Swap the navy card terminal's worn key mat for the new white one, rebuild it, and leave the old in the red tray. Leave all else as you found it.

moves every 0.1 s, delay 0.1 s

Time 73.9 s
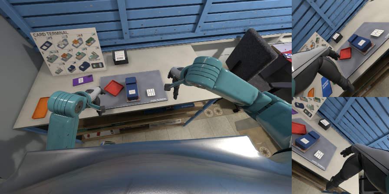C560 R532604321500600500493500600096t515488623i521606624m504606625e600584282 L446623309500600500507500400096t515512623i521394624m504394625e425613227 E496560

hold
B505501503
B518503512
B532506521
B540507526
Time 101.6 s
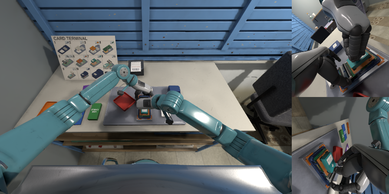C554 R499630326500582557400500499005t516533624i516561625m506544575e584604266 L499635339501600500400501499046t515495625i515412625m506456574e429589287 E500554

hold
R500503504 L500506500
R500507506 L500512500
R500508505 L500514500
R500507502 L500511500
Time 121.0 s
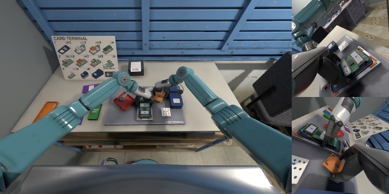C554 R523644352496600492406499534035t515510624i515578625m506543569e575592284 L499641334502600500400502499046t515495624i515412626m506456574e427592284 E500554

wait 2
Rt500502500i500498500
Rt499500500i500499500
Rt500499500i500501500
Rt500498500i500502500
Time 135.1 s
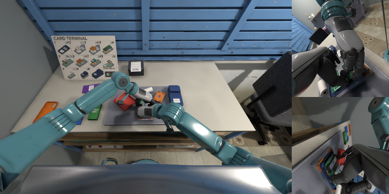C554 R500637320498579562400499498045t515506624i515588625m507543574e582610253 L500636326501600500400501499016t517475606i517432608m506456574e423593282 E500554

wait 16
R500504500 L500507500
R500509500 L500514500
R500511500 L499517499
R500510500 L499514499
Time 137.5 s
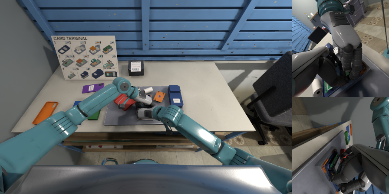C554 R500641320498579562400499498045t515506624i515588625m507543574e582610252 L500644326501600500400501499016t517475606i517431608m506456574e424596280 E500554

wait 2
Rt500505500i500496500 L499502500
Rt500507500i500494500 L499504500500499500500
Ri500494500 L498506500
Rt500505500i500494500 L498508499
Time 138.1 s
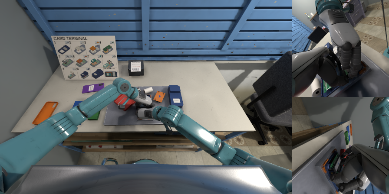C554 R500641320498579562400499498040t515509624i515585625m507543574e582610252 L500644326501600500400501498016t517475606i517431607m506456574e424596280 E500554

Rt500504500i500494500 Li499500501
hold
Rt501514499i502485499m500500498
Rt502524496i503476496m500500497 Lt500498500i500502500m500500499
R500498501t502526495i503474495m500500497 Lt500496500i500504500m500500497
R500497501t502528495i502473494m500500497
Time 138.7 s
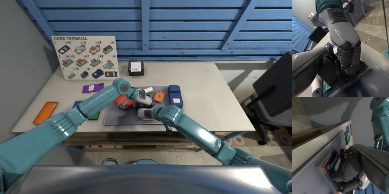C554 R500641320498579562400499498034t515513624i515580625m507543572e582610252 L500645326501600500400501498015t517474605i517432606m506456574e424596279 E500554

R500495501i502472494m500500497 Lm500500497
R500494501m500500497 Lt501499501i500501501m500500497
R500492501m500500497 Lt501501501i500499501m500500497
R500491501t500526495i502473495m500500497 Lm500500497
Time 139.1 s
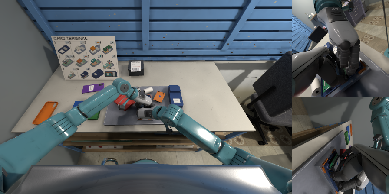C554 R500640320498579561400499498033t516514625i515580625m507543569e582610252 L500645326502600500400502498010t517471604i518435606m506456570e424596279 E500554

Rt500523496i503476496m500500497 Lt500503502m500500499
Rm500500497 Li499498502m500500501
R500501500m500501498 Lm500500502
Rm500501498 Lm500500503
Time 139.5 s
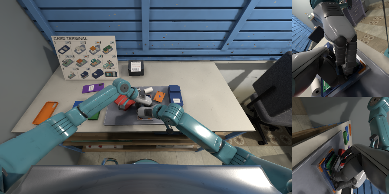C554 R500638321498579562400499498033t515514624i515580625m507543565e582610253 L500645326502600500400502498010t517471604i518435606m506456568e424596279 E500554

Rt501524495i502474495
Lt500503502i499497502m500500502
hold
Rt502525495m500501499 Lm500500501
R500501500 Lm500500501
R500504500499500500500 L498505500
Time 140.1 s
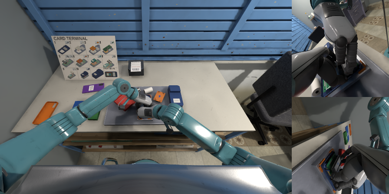C554 R500638321498579562400499498034t515514624i515580625m507544563e582610253 L500645326502600500400502498011t517471604i518435606m506457571e424596279 E500554

R500506500 Lm500500501
R500505500499500500500 L499503500
R500504500 L499502500
L500501500
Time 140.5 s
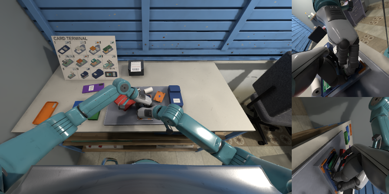C554 R500640320498579561400499498034t515514624i515580625m507545562e582610253 L500645326501600500400501498011t517471605i518434606m506457572e424596279 E500554

R500501500 L500501500
L500500500
L500499500
hold
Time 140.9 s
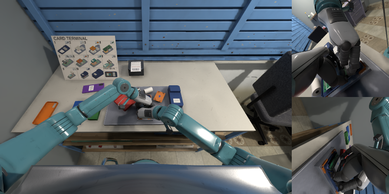C554 R500641320498580561400499498034t515514624i515580625m507545562e582610252 L500644326501600500400501498013t517473606i517433607m506457573e424596279 E500554

Lt500501500m500500502
Li500499500
hold
Rt501522496i502477496 Li500499500
Rt500510499i501490499
Rt500499500i500501500
Rt500499500
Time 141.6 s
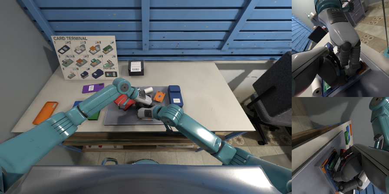C554 R500641320498580561400499498035t515513624i515581625m507545562e582610252 L500644326501600500400501498015t517474606i517431608m506457574e424596279 E500554

Rt500499500i500502500
Rt500498500i500502500
Rt500497500i500503500
Rt500493500i500506500m500499505
Rt500495500i500504500m500498507
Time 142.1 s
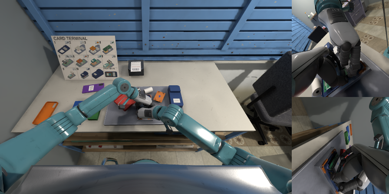C554 R500641320498580561400499498041t515509624i514585625m507545562e582610252 L500644326501600500400501498015t517474606i517431608m506457574e424596279 E500554

Rm500499508
Rm500500506
R501495500m500500505
R502488499499500500500 L500499500
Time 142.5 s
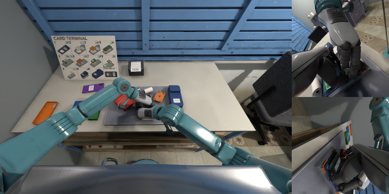C554 R500640320498580561400499498046t515505624i514588625m507544571e582610252 L500644326501600500400501498015t517474606i517431608m506457574e424596279 E500554

R509484494497500500500i501500500
R518484488493500500500 L501499501
R525485486490502501500e518494496 L501501500
R528487489488506501500
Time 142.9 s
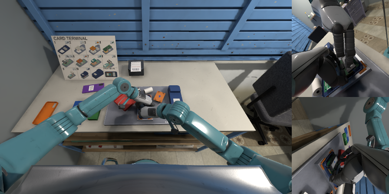C554 R505634317498583555400498498046t515505624i515588625m507543574e586609253 L500644326501600500400501498015t517474606i517431608m506457574e424596280 E500554

R527491494487509501500
R524494500488512502500 L500501500
R521496504489513502500
R520497505489513502500
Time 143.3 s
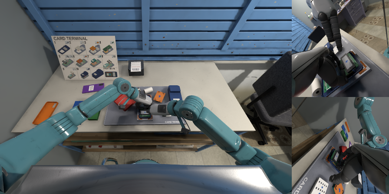C554 R516631314502592540401496513046t515505624i515588625m507543574e592607252 L500644326501600500400501498015t517474606i517431607m506457574e424596279 E500554

R520497507489513502500
R520497507489513502500
R518497506490512502500
R515497505492511501500
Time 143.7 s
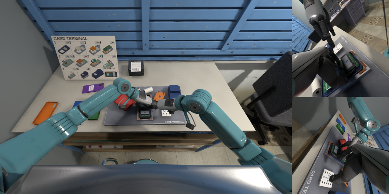C554 R525630316505597524405497532046t515505624i515588625m507543574e594606252 L500644326501600500400501498015t517474606i517431607m506457574e424596279 E500554

R510498504494507501500
R505499502497503500500
R502500501499501500500
hold
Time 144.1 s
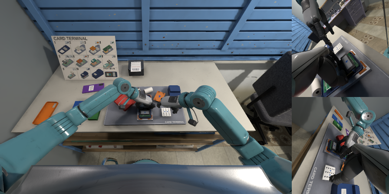C554 R528629317506599516408499540046t515505624i515588625m507543574e594605253 L500644326501600500400501498015t517474606i517431607m506457574e424596279 E500554

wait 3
Lt501496500i500504500
Lt501495500
Li501505500
Li500505500
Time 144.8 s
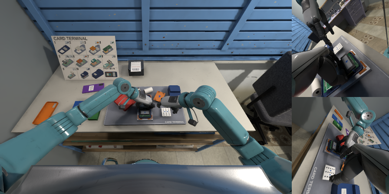C554 R529629317506599516409499540046t515505624i515588625m507543574e594605253 L500644326501600500400501498010t517471606i517435607m506457574e424596279 E500554

Lt500504500
Li500504500
Li501505500
hold
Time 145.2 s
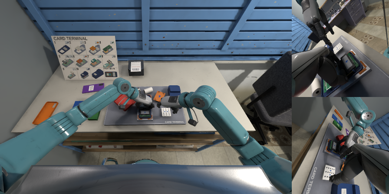C554 R528629317506599516409499540046t515505624i515588625m507543574e594605253 L500644326501600500400501498010t518473606i518439607m506457574e424596279 E500554

Li500502500
Lt500498499i500500499m500500499
Lt500495499i500502498m500500497
Lt500494499i501504498
Lt500496499m500500497
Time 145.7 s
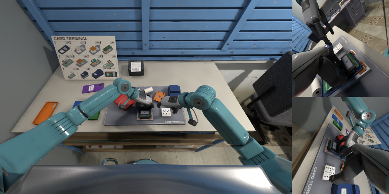C554 R528629317506599516409499540046t515505624i515588625m507543574e594605253 L500644326501600500400501498007t518471606i518441607m506457573e424596279 E500554

Lt500496499i501506498m500500497
L500499500t500496498m500500497
L500495500m500500497
L500491500m500500497
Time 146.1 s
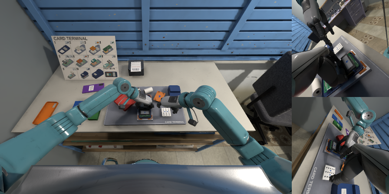C554 R529629317506599516409499540046t515505624i515588625m507543574e594605253 L500644326501600500400501498006t518469607i518441608m506456569e424596280 E500554

L500489500
L500489500m500500497
L499488500500498500500
R498499500500502500500 L496488499500495500500
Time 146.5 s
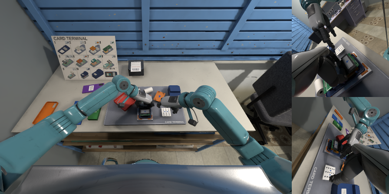C554 R528629317506599516409499540046t515505624i515588625m507543574e594605253 L500639326501600500400501498006t518469607i518440608m506456566e423595280 E500554

R494497501500507501500 L491491496500489500500m500499498
R489496502499512502500 L487495494500484500500
R485498503498516502500 L485498494500482499500
R484501503498518502500 L484499494500482500500e480505484
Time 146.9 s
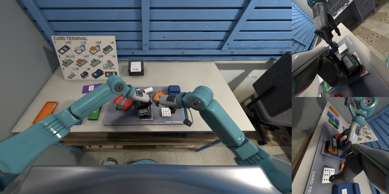C554 R525628318506599514414497551046t515505624i515588625m507543574e591607253 L496636324501600501402501480006t518469607i518440608m506455563e418596277 E500554

R484503503499519502500 L484501494500481500500e482504484
R484504503499519502500 L484501494500481500500e485506482
R484504504499518502500 L484501493500482500500
R484504504499518503500 L484502493500482500500
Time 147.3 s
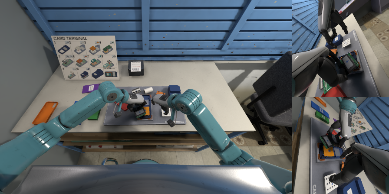C554 R518629319506599510432496573046t515505624i515588625m507543574e580611251 L489636322501600501411501454006t518469607i518440608m506455563e411598270 E500554

R484504503498518503500e477504498 L485502494500481500500
R484504503498518502500e482501503 L485501494500481500500
R484504504499518502500e485500507 L485501494500482500500
R484505503499518502500e485500507 L484502494500482501500
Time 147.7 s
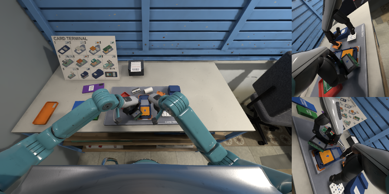C554 R512631321504600506454497589046t515505624i515588625m507543574e570613251 L482637319501600501427502431006t518469607i518440608m506455563e407601261 E500554

R484505503499518502500e485499508 L484502493499481501500
R484505503499518502500e484498509 L484501493500481500500
R484507503498518503500e483497509 L485501494500482500500
R485508503498517503500e484497508 L485501494500482501500
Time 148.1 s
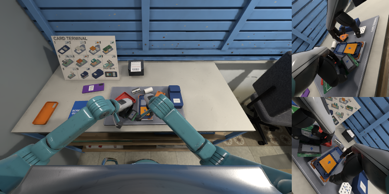C554 R505633322502600503479497598046t515505624i515588625m507543574e564613254 L476638316501600501449501414006t518469607i518440608m506455563e406604253 E500554

R488510503499514502500e485499503 L485501494500481501500
R492511502500510501500 L485502493500481500500
R495508501500505501500 L485504493500482500500
L485508494500482501500
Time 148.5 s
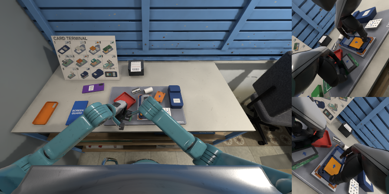C554 R500637323500600501497499600046t515505624i515588625m507543574e557612256 L469638313501600501474501403006t518469607i518440608m506455563e406606246 E500554

R500501500500501500500 L485514494500482501500
L487520494500484500500
L491524496500489500500
L495523498500494501500
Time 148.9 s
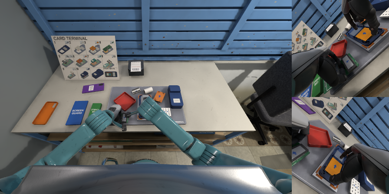C554 R500638323500600501499499600046t515505624i515588625m507543574e556612256 L463645311500600501498501400006t518469607i518440608m506455563e409609238 E500554

L498516500
L500509500
L500505500
L500504500
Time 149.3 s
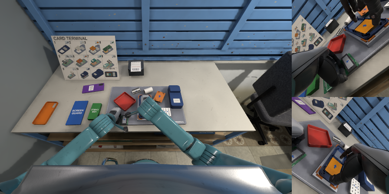C554 R500638323500600501499499600046t515505624i515588625m507543574e556612255 L462651311499600501502501400006t518469607i518440608m506455563e410610235 E500554

L500502500
Lt498498498i501507496
hold
hold
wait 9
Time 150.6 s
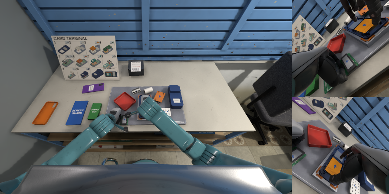C554 R500638323500600502499498600046t515505624i515588625m507543574e556612255 L462651311499600501502501400007t518469607i518440608m506455563e410610235 E500554

hold
hold
hold
L500500500
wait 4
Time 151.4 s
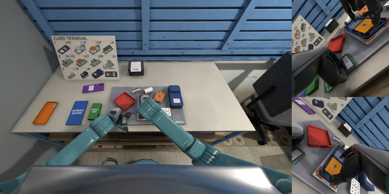C554 R500638323500600502499498600046t515505624i515588625m507543574e557612255 L462651311499600501501501400007t517469607i518440608m506455563e410610235 E500554

hold
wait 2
Rt500502500i500497500 Li501506497
Rt500505500i500495500 Lt500499499i501502499
Lt500501500i500499500
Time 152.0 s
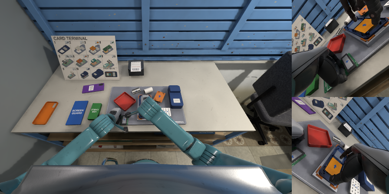C554 R500638323500600502499498600044t515506624i515586625m507543574e557612255 L462651311499600501501501400007t517469607i518440608m506455563e410610235 E500554

Rt500501500i499499500 Lt500502500
Rt500504500i500495500 Lt500503500i500498500
Rt500501500i500499500 Lt500503501i500497500
Rt500502500i500497500 Lt499505500i499494500m500500501
Ri500502500 Li499493500m500501505
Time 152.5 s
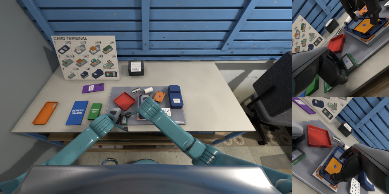C554 R500638323500600502499498600037t515511624i515581625m507543574e557612255 L462651311499600501501501400010t517472607i518438608m506455563e410610235 E500554

Lt500502499m500500506
Lm500500506
L500499500m500500506
L496492500t500499500
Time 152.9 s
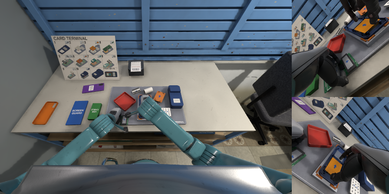C554 R500638323500600502499498600037t515511624i515583625m507543574e557612255 L462651311499600501501501400017t517476606i517432608m506456569e410610235 E500554

L490484499m500500503
R500503500 L485485499
R500505500 L483491499m500500501
R500504500 L486496500
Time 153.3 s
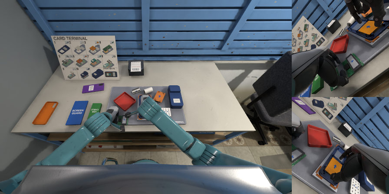C554 R500638323500600502499498600037t515511624i515583625m507543574e557612255 L459647311499600501501501400016t517475606i517431608m506456574e407608235 E500554

R500502500 L493499500
L497500501
hold
hold
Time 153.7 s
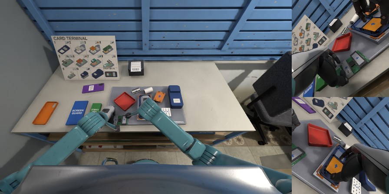C554 R500639323500600502499498600037t515511624i515583625m507543574e557612255 L455646311499600501501501400016t517475606i517431608m506456574e404607234 E500554

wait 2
R500503500 Lt499505500i499495499
R500506500 Lt499510501i499490500
R500507500 Lt498513506i498487505
R500507500
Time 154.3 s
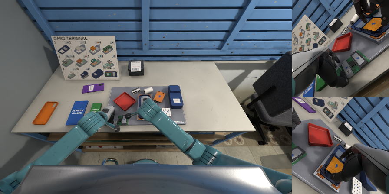C554 R500641323500600502499498600037t515511624i515583625m507543574e557612255 L455646311499600501501501400023t516479607i517427608m506456574e404607234 E500554

hold
Li500499501
hold
hold
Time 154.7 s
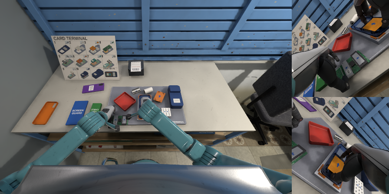C554 R500642323500600501499499600037t515511624i515583625m507543574e557613254 L455646311499600501501501400037t515489612i515417613m506456574e404607234 E500554

hold
Rt500505500i500495500
hold
Ri500495500
Rt500502500i500498500
Rt500503500i500496500m500500498
Rt500504500m500500497
R500498500t501504500m500500497
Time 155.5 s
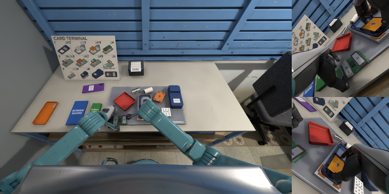C554 R500642323500600501499499600034t515512625i515580626m507543573e557613254 L455646311499600501501501400037t515488612i515418613m506456574e404607234 E500554

R500494499t501505500m500500497
R501490500
R501487500
R509482500 L503496500
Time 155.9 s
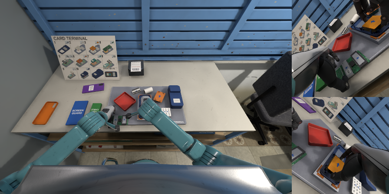C554 R500639323500600502499498600034t515513625i515580626m507543569e557612255 L455646311499600501501501400037t515488612i515418613m506456574e404607234 E500554

R522475500 L508488502
R537472501 L519485505
R546473501e537496508 L533488509
R550475501e546492511 L543492512499500499500
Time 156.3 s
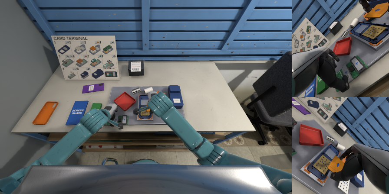C554 R511629323499600502499498600034t515513625i515580626m507543569e562612256 L460641312500600501501501400037t515488612i515418613m506456574e407608237 E500554

R552475502e543491507 L547494513
R551475501t499504500m500500499e538491501 L548495513
R551475501 L548496512
R552476501 L547497512499499500500
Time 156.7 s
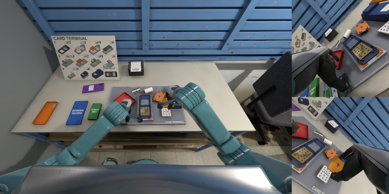C554 R533618323499600502499498600034t515513625i515580626m507543569e580609258 L480639318500600500501500400037t515488612i515418613m506456574e424613248 E500554

R552476501 L546498513e539497522
R551476501 L537501510
R551476501 L523505506
R544482500 L512507503
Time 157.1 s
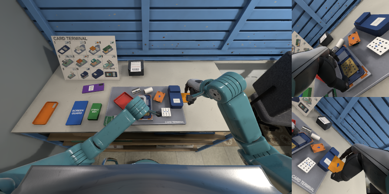C554 R555608323500600502498498600034t514513625i515580626m507543568e594604256 L497639322500600498502498400037t515488612i515418613m506456574e440612256 E500554

R531492500 L506505502
R518499501 L502503501
R509501501
R504500501
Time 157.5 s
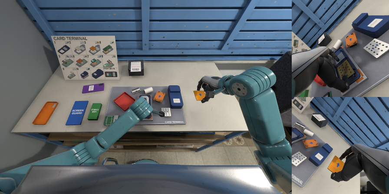C554 R567605324500600501498499600034t514513625i515580626m507543568e603600253 L500641323500600499502499400037t515488612i515418613m506456574e443612257 E500554

hold
hold
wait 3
L500505500
L501510500500501500500
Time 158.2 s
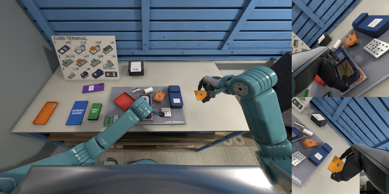C554 R567605324500600501499499600034t514513625i515580626m507543568e603600252 L500641323500600499502499400037t515488612i515418613m506456574e443612257 E500554

L501510500
L500508500
L500507500
L500506500
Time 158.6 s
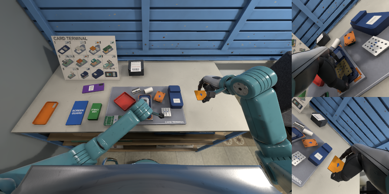C554 R567605324500600501499499600034t514513625i515580626m507543568e603600252 L500645323500600499501499400037t515488612i515418613m506456574e443612256 E500554

L500504500
R500501500
Lt501500500i500500501
hold
